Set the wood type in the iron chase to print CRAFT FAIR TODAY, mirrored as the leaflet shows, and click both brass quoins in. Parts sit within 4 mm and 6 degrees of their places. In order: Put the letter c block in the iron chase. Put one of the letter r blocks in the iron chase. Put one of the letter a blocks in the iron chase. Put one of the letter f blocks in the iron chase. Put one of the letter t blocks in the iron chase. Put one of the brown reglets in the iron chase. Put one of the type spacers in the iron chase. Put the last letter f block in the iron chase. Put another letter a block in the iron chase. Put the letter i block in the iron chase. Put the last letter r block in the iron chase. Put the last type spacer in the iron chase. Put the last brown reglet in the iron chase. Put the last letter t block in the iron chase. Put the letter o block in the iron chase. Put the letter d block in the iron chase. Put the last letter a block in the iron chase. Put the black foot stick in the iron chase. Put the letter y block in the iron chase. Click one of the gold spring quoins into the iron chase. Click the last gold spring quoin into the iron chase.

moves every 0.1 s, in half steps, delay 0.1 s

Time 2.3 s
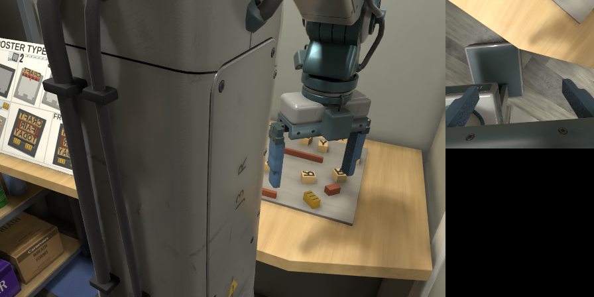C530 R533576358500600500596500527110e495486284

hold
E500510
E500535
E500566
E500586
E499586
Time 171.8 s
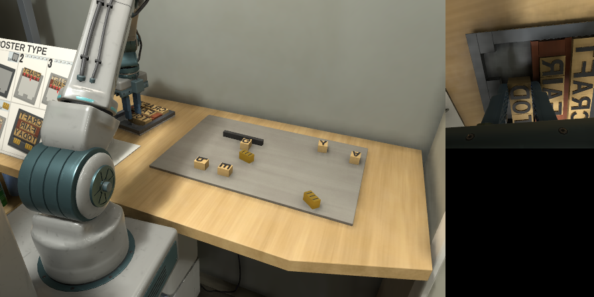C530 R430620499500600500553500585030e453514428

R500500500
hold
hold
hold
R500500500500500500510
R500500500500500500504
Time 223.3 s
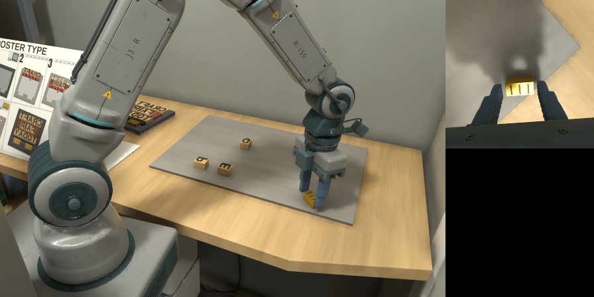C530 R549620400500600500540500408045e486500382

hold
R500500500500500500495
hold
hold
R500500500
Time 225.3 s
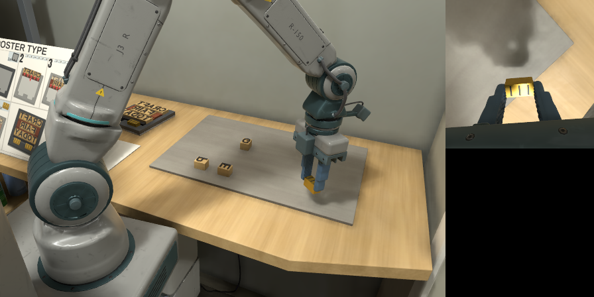C530 R548610402500600500541500409035e480497381

R450488585500490500500
R438496601500488500500
R430500607500488500500e479498525
R426500607500486500500
R422498605501486502500
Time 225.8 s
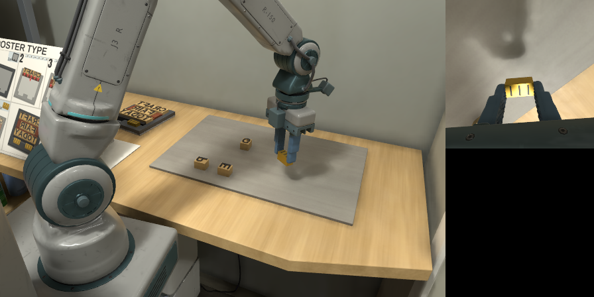C530 R534607424500600500549500413035e474495386

R417500603501486502500
R414500598500488500500
R409500593500488500500
R406500591500486500500
R402500588500486500500
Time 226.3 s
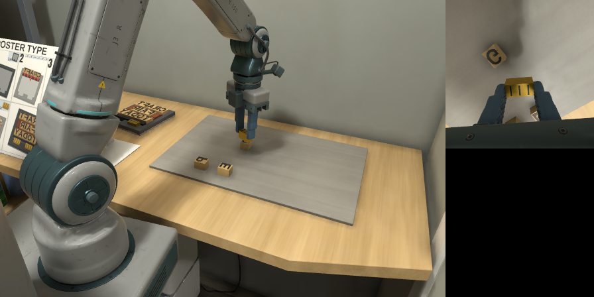C530 R512607450500600500559500419035e467496394

R399500583503486501500
R395498579503486501500
R394498574500486500500
R391500572500486500500
R387502564500486500500
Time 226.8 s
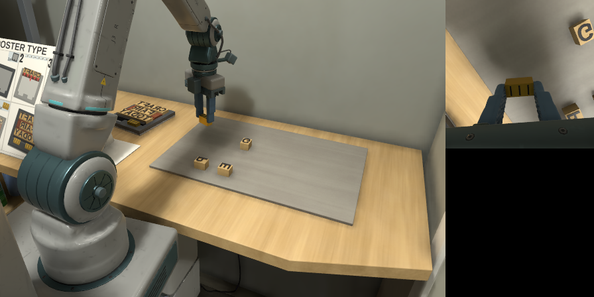C530 R485607471500600500568500427035e460497403

R382500560501486502500
R380502555500488500500
R380504552500488500500
R378508547500486500500
R378512542501486502500
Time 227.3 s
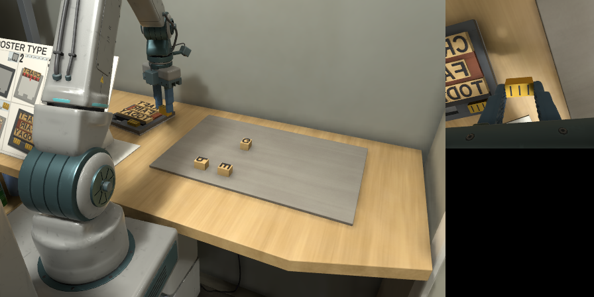C530 R454607486500600500577499436035e450501412

R379516537501486502500
R385516531502488499500
R406516523502490499500
R427514516501492502500
R457510509
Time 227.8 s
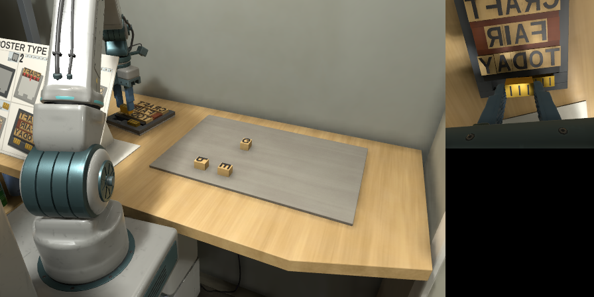C530 R424611495501600500583499445035e439506421

R480506504500498500500
R494502501
hold
hold
R502508499
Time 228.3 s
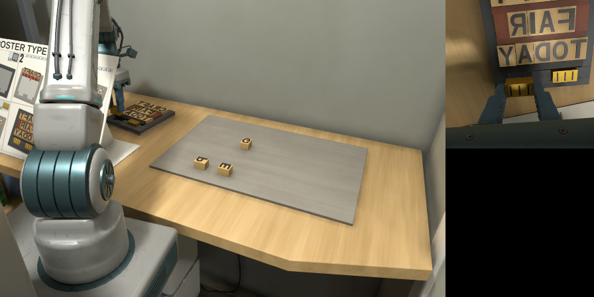C530 R418613496500600500585500447035e437508423

R501518497
R501520497
R502516499
R504510503
R505506504
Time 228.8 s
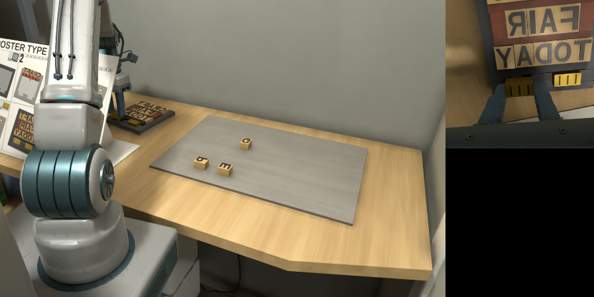C530 R418617496500600500585500447035e437509424

hold
R501500502
R500502500
R499504498
R499508498e508504502
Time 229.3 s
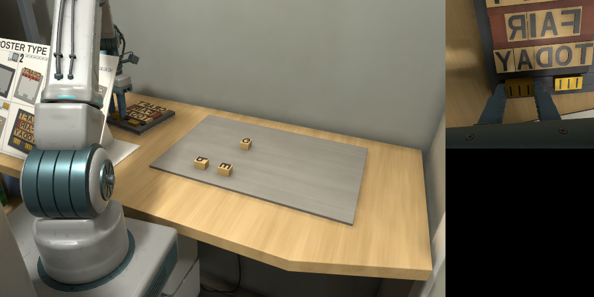C530 R419618496500600500585500447035e437510425

R499510498
R499512498
R500508500
R500504500
hold
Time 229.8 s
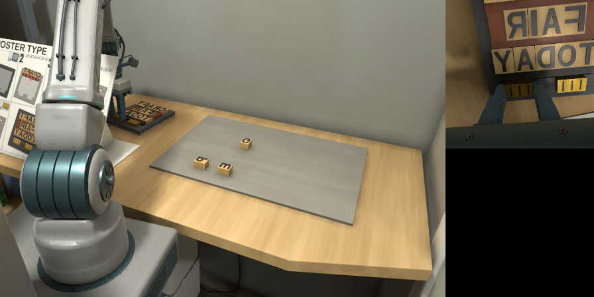C530 R418620496500600500585500447035e438511426

hold
R500504500
R500506500
R500510500
R500514500
R500518500
R501522502
R501524502
R501522502
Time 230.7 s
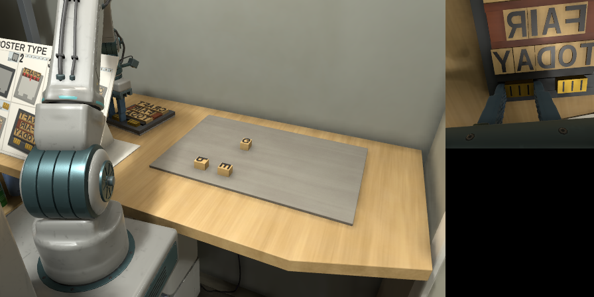C530 R418621496500600500585500447035e438511426

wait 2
R501514502
R501506502
R501502502
R501498502
hold
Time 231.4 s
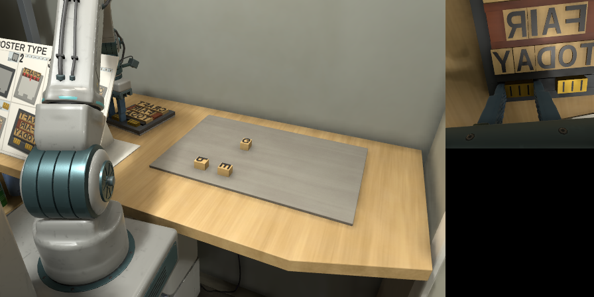C530 R418621496500600500585500447035e438511426

hold
hold
R501498502500500500510
R501498502500500500504
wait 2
R499496498
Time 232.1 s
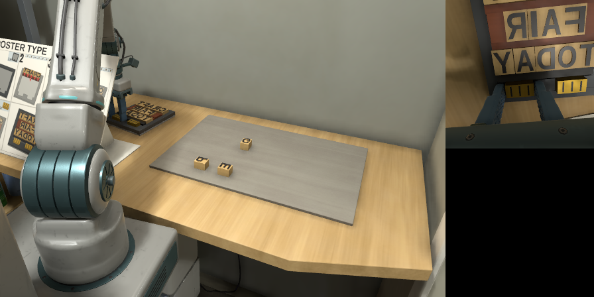C530 R418620496500600500584500446039e438511426

R499492498
R500480500
R500464500
R504446498500500500540
R507432496500500500540
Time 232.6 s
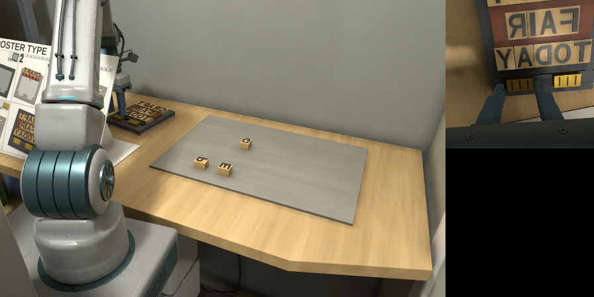C530 R418615496500600500585500447039e438509424

R512424493500500500540
R519420490500500500525
R523426488
R526438489
R522456491
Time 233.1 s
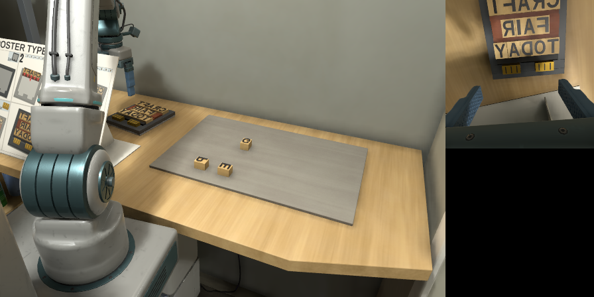C530 R423596494500600501585500447100e440502415

R516472492
R511486494
R505496497
hold
hold
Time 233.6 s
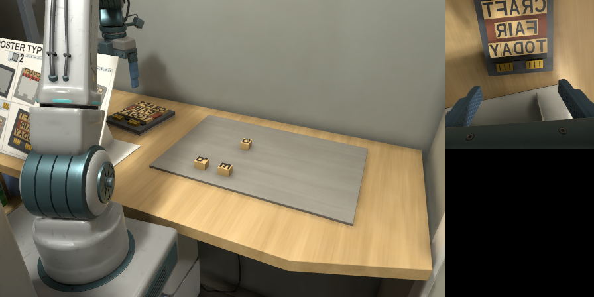C530 R426590493500600500585500447100e441500411

hold
hold
hold
hold
hold
